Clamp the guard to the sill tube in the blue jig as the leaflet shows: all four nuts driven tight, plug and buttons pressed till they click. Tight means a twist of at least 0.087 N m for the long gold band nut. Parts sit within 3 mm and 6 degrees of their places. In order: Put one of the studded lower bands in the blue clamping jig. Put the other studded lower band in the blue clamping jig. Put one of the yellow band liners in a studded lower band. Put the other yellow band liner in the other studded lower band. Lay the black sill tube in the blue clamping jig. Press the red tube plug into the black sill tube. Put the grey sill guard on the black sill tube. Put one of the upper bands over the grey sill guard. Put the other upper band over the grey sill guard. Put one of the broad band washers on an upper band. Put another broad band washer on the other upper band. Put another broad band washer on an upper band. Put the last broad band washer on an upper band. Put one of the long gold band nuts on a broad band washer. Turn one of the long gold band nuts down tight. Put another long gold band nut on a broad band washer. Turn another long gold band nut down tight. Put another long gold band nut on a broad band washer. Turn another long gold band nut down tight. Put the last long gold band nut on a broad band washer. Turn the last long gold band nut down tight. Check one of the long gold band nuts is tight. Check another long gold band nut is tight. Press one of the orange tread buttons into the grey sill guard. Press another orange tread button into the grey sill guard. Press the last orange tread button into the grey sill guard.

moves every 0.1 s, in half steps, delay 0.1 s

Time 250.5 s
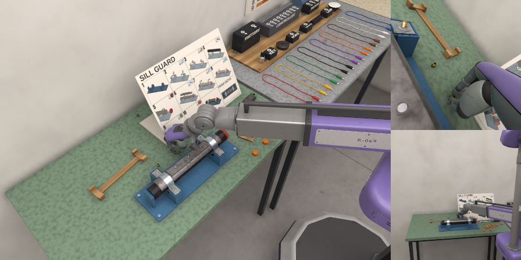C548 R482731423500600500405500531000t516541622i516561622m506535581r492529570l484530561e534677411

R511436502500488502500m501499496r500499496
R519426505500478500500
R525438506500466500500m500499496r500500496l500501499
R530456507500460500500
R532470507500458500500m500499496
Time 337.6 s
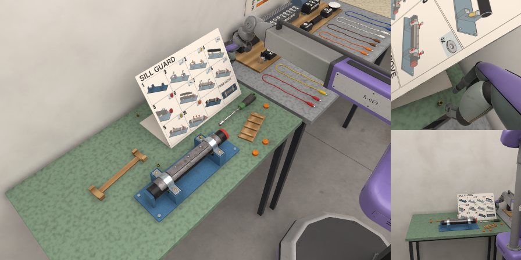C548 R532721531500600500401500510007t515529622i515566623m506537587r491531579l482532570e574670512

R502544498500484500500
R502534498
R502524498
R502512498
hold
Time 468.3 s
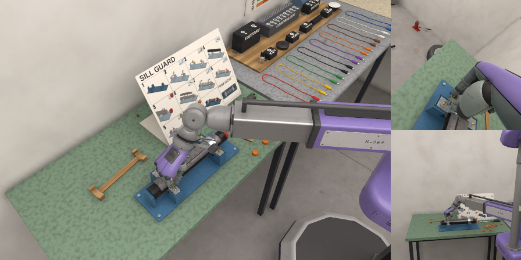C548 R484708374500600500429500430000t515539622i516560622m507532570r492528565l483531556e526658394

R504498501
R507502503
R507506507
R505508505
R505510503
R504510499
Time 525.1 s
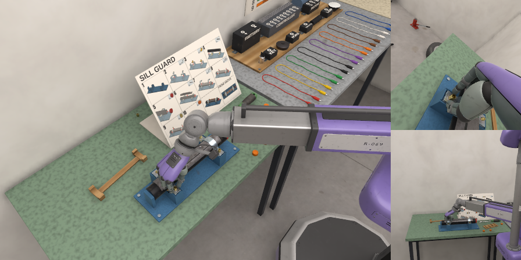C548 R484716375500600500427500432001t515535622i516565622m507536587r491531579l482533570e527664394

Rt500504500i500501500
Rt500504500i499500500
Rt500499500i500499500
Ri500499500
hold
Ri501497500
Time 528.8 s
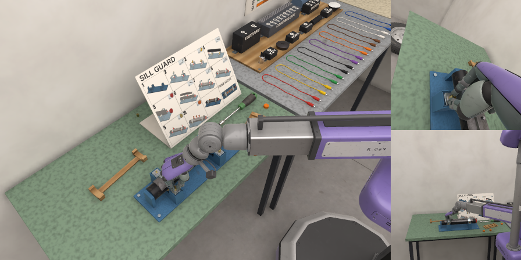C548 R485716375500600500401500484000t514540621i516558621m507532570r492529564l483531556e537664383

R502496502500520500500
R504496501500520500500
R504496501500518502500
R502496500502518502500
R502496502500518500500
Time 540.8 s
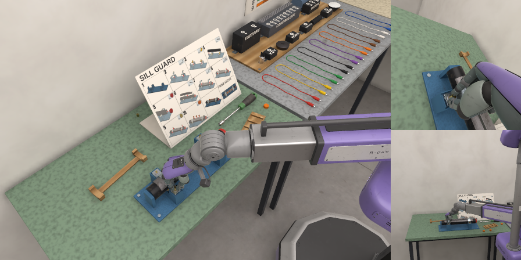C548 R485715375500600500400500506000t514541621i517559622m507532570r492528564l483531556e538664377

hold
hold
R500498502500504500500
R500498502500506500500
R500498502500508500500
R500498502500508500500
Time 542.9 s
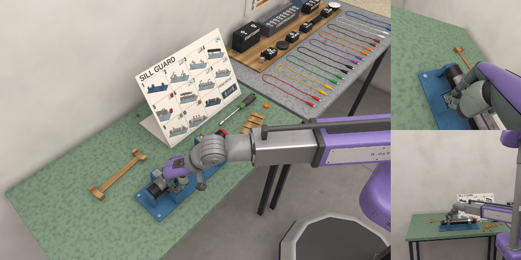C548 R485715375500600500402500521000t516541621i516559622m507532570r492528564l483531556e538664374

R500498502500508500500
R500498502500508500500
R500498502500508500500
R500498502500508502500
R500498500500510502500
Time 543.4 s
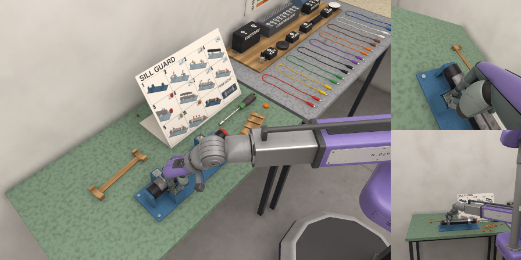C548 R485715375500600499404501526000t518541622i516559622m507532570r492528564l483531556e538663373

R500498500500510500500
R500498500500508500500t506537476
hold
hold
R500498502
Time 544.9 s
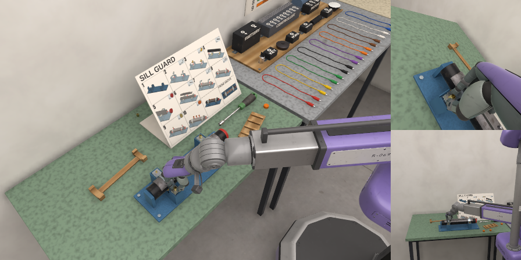C548 R485715375500600499405500532000t517537622i516561622m507532570r492529565l483531556e537663371

Rt498492500m500502511r500499506l500499507
Rt499496501i499507501m500501507r499502509l500501507
Rt499499500i499508501m500503511l500501504
R500496502500492500500i499509501m499503508r500501504l500501503
R500496502500478500500t499501500r500501504l500501506
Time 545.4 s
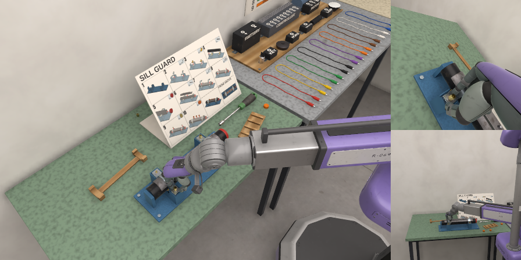C548 R485715375500600499405500532003t516530622i516563622m507534581r491530574l482531564e538663371

R498498502500464500500i499510501l500501506
R498500502500460500500i499511501
R498500502500458500500i498511501m500500501
R500500502500458500500i498511501
R500500502500458500500i498511501
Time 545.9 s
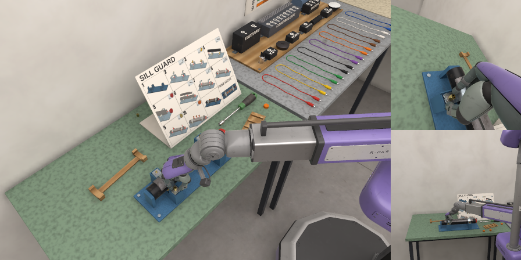C548 R485715375500600500400500503005t515531622i516565623m506536586r491531578l482532570e538663377

R499500504498458500500i498511500
R499500504498458500500
R500498502498458502500i500501500
R502498502500458502500i500499500
R502498500500458500500i500494500
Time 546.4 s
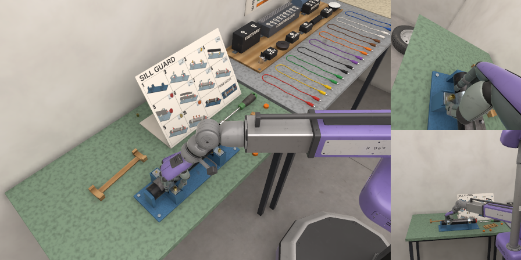C548 R484715375500600500405500469010t515531622i514574623m506536587r491531578l482532570e535663385

R502498500500458500500i501493500
R502498502500458500500i501493500
R502498502498468500500
R500498502498482498500i500497500
hold
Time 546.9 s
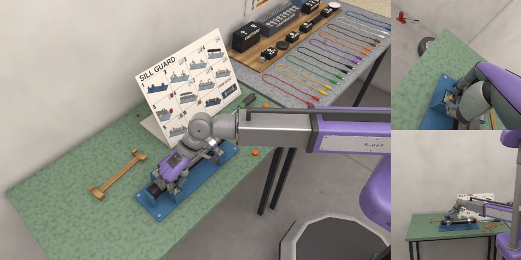C548 R484715375500600500419500441005t515531622i515566623m506536587r491531578l482532570e530664392

R502498500
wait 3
Rt500503500i500497500
Rt500505500i501495499
Rt500505500
Rt500505500i500496499
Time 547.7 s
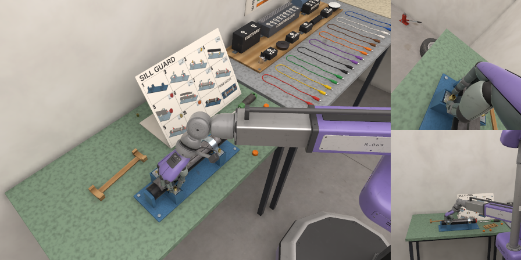C548 R484715375500600500420500440000t515534622i516561622m506536587r491531578l482532570e529664392

Rt500504500i499503501
Rt500504500i499508501
Rt501506497i500501500
Rt503520490i503483495m501499496r500499497l501500498
Rt505532481i506467487m501498496r500499496l501499496
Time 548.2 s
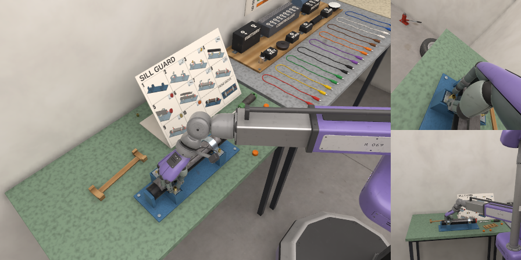C548 R484715375500600500420500440000t515538622i516563622m506536587r491531578l482532570e529664392

Rt505534479i506467485m500498496r500499496
Ri506469485m500498496r500499496l501499496
Rt506533479m500498496r500499496l501500496
Rm500498496r500499496
Rm500498496r500499496l501500496
Rm500499496r500499496l501500496
hold
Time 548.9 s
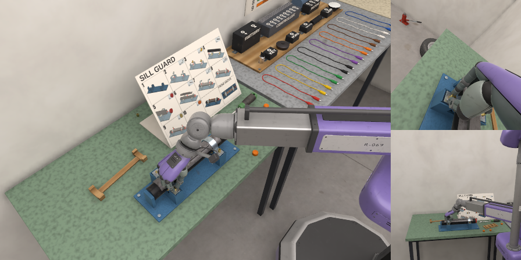C548 R484716375500600500420500440000t515540621i516559621m506535582r492529571l483531562e529664392

Rm501499496r500499496l500500497
Rm501499496r500500496
R502496500500506502500
R502496500500514502500m500499496r500500497
R502496500500518500500i506470486m500499496r500500497
R502496502500518500500
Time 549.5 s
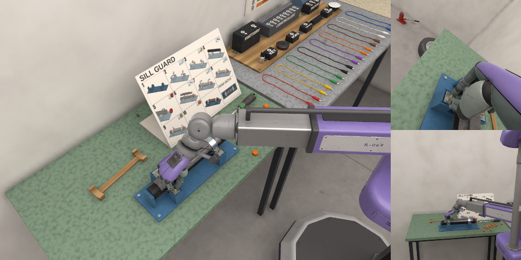C548 R484716375500600500418500443000t515540621i516559621m507534576r492528566l483531557e530664392

R502496502500518500500m500499496r500501498
R502496502500518500500
R502498502500496500500
hold
hold
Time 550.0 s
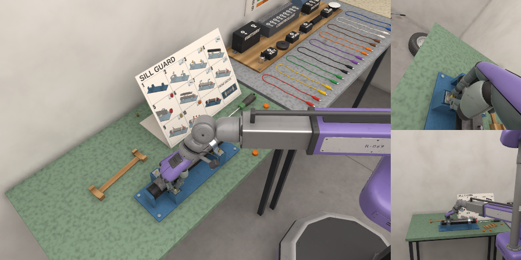C548 R485716375500600500413500451000t513541620i516559622m507533571r492529565l483531557e532664390

hold
hold
R500496500500502500500t509532479i506469485m500500498r500500498
R500496500500506500500
R500496500500508500500
R500496500500510500500
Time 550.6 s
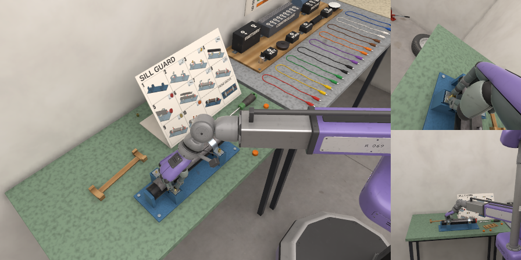C548 R484716375500600500413500451000t514541620i517559622m507533570r492529564l483531557e532664390

R500496500500510500500
R500496500500510500500
hold
R500496502500504500500
R502498502500500500500
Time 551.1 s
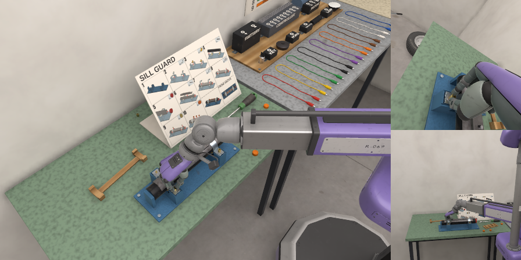C548 R484716375500600499410500457000t513540621i517559621m507533570r492529564l483531557e533664389

hold
Rt510533479
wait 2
R500496500500504500500
R500496500500506500500
R500496502500508500500
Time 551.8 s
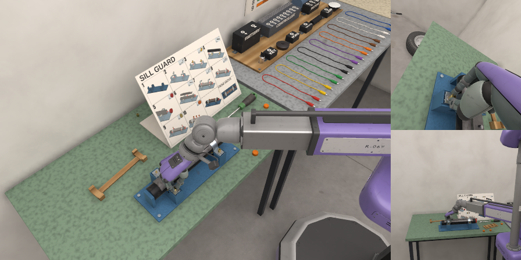C548 R484716375500600499409500458000t514540621i517559621m507533570r492529564l483531557e533664389

R502496502500508500500t511533478i506470486
R502496502500508500500
hold
R500496502500504502500
R502498502500500500500
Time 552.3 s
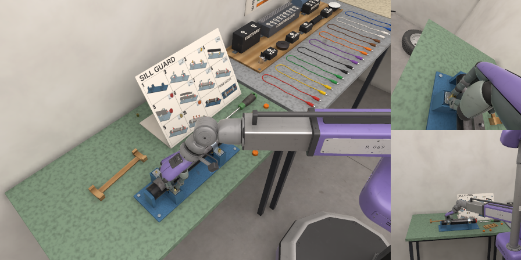C548 R484716375501600499407500462000t514541620i516559622m507532570r492529564l483531557e534664388

hold
hold
hold
Rt508531480i506471486
hold
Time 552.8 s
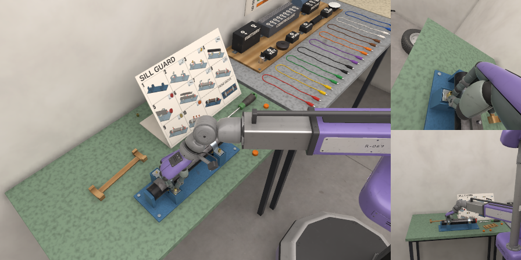C548 R484716377500600500407500462000t518543619i516557621m507532570r492529564l483531557e534664388

hold
Rt504520489i503481492r500500499
R505494491t501505498i501496499r500500499
R504496489t500499500i498500500r499500500
Rr499500500
Ri497500500r500500499
R504496497t504501499r500500499
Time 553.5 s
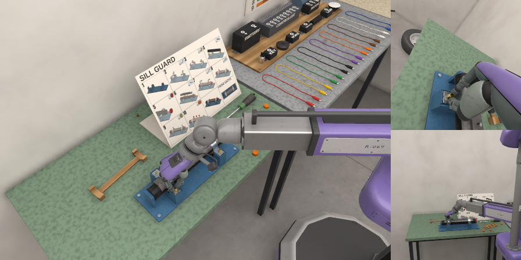C548 R484715376500600500407500462000t513540620i517560622m507532570r492529565l483531557e534663388

R504490497t505499499i499502500
R504482497t504492500i499507501m500501507r500500503l500500505
R504478499t503491501i499509501m500501506r500499506
R502478502t499491502i499506501m500502512r499502509l500501509
R502486502t498496501i500502500m500502507r499501506l500500505
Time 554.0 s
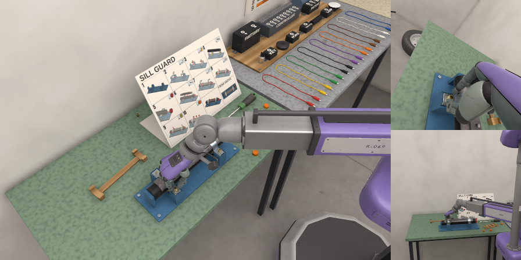C548 R484713375501600499407500462002t518533620i515566623m507533574r492528568l483531560e534662387

R502492500i500499500m499503505r499501504l500500503
Rt498501500i500498500m499501503r500501503l500500505
Rm500501503r500501503
hold
R502498502500492500500m500501504r500501502l500501502
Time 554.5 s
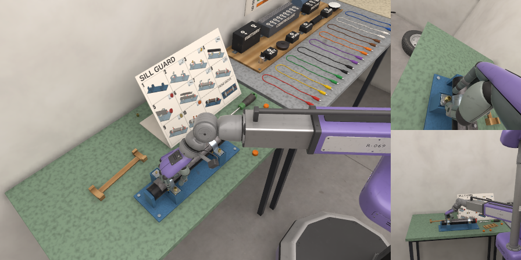C548 R484712375501600499407500462007t515529622i515567623m506536583r492530576l482531568e534660388

R502498502500478502500
R502498502500466502500
R502500500500462502500l500501502
R502500500500460500500
R500498502500460500500l500501501
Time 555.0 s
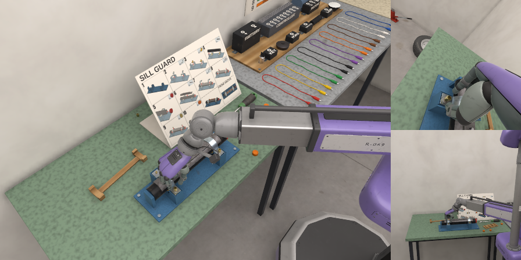C548 R484712375500600500416500445007t515529622i515566623m506536587r492531578l482532570e531660391

R500500502500468500500
R502506502
R504510499
R502510500
R502510500
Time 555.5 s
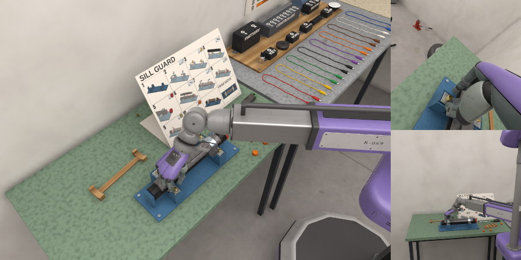C548 R484713375500600500429500429007t515529622i515566623m506536587r492531579l482532570e527662394

R502508502
R502506502
hold
hold
hold
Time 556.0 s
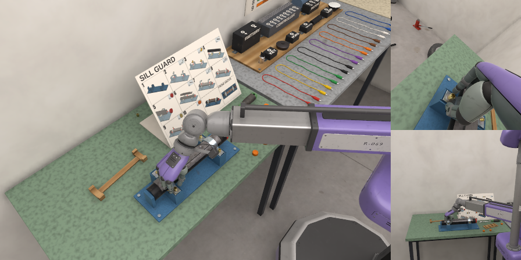C548 R484715375500600500429500429007t515529622i515566623m506536587r492531579l482532570e527664395

R502498500500488500500
R502498500500476500500
R502498500498468500500
R502498500498470500500
R502498500500480500500
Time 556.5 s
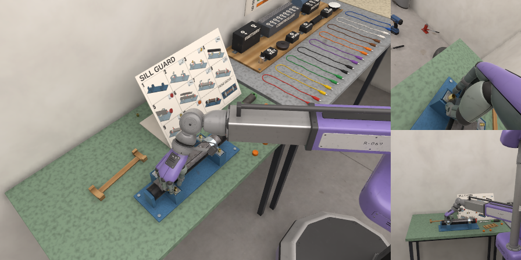C548 R484715375500600500439500421007t515529622i515566623m506536587r492531579l482532570e524664396

hold
hold
Rt500501500i500498500
Rt500504500i501495499
Ri501495499
Rt500504500
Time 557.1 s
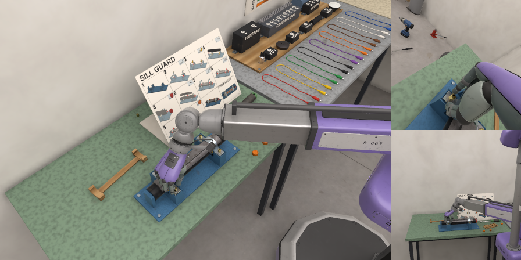C548 R484715375500600500446500416005t515530622i515564622m506536587r492531579l482532570e521664397

Rt500504500i500502500
Rt500504500i499503501
Ri499504501
Rt500504500
Rt500504500i500498500
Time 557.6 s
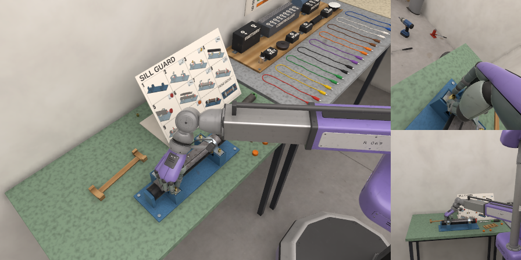C548 R484715375500600500446500416000t515536622i515565623m506536587r492531579l482532570e521664397

Ri501496499
Rt500499500i501495499
Rt500498500i500498500
Ri499503501
Rt501508497i500501500m500499499r500500499
Rt503525489i503482494m500498496r500499496l501499497
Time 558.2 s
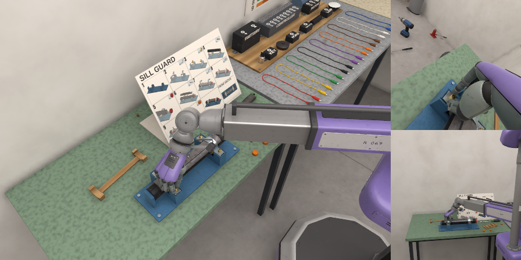C548 R484715375500600500446500416000t515536622i516562622m506537587r492531579l482532570e521664397

Rt505537480i506467487l501499496
Rt506537477i507466484m500498496r500499496l502499496
Rm500498496r500499496l502499496
Rm500498496r500499496l501500496
Rt506534480i505472487m501498496r500499496l501499496
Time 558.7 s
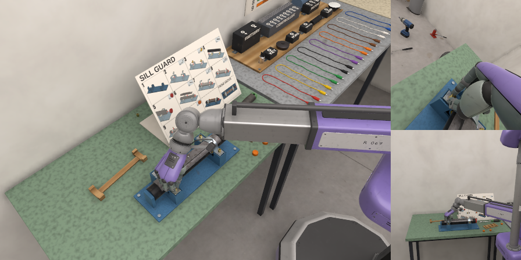C548 R484716375500600500446500416000t514541621i516559622m506536585r492530574l483531566e521664397

Rt507536477i506468485m501498496r500499496l501499496
Rm500498496r500499496l501500496
Rt507534479i505472487m500498496r500499496l500500497
Rt507537477i506468485m500498496r500499496
R502498500500504500500m500499496r500500496l500500498
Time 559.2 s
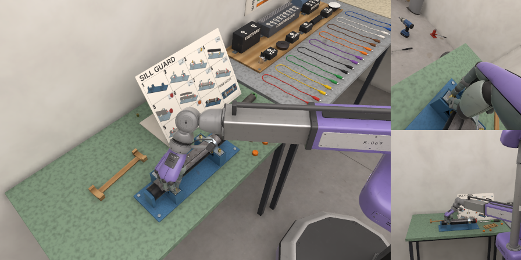C548 R484716375500600500446500416000t515541621i516559622m506535582r492528568l484530559e521664397

R502498500500510500500m500499496r500500496
R502498500500516500500m500499496
R502498500500518500500m501499496r500500497
R502498500498516500500
R502498500498512500500t509536477m501499496
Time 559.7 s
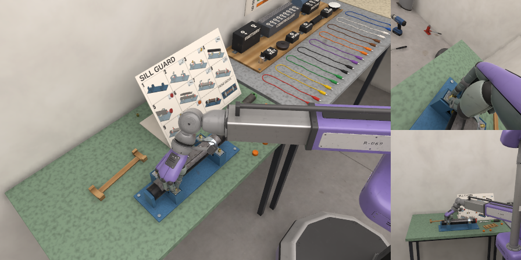C548 R484716375500600500438500422000t514541621i516559622m506535579r492528565l483531556e523664396

R502498500500508500500
R500498500500506500500m500499496
R500498500500506502500m500499496
R502498500500506502500
R502498500500508500500m500499497
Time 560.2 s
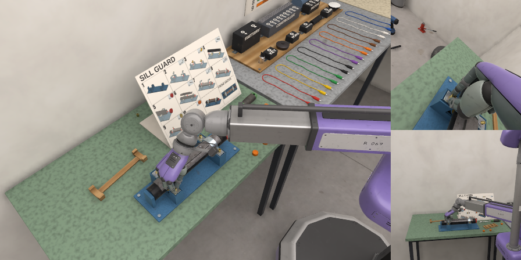C548 R484716375500600499433499426000t514541621i516559622m507534574r492528565l483531556e525664395

R502498500500514500500
R500498500500514500500m500499497
R502498500500512500500
R500498500500508500500
R502498500500506502500
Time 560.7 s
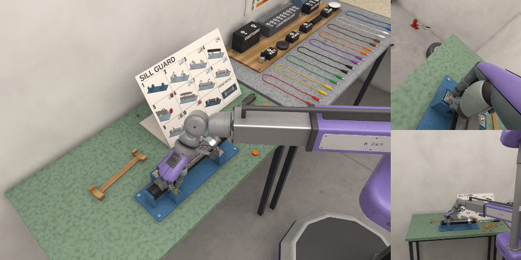C548 R485716375500600499427500432000t513541621i516559622m507533570r492528565l483531556e527664394

R502498500500506500500t511536476
R502498500500506500500
R500498500500510500500
R500498500500514502500
R502498500500514500500
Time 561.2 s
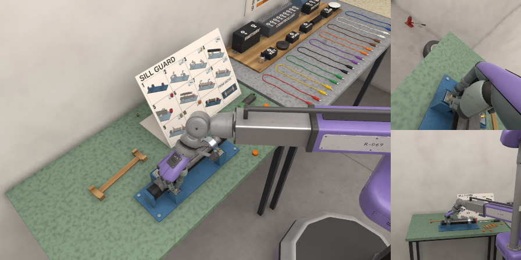C548 R484716375500600499422500437000t514541621i516559622m507533570r492528565l483531556e529664393

R502498500500510500500
R502498500500508500500
R502498500500508500500
R502498500500498500500
hold
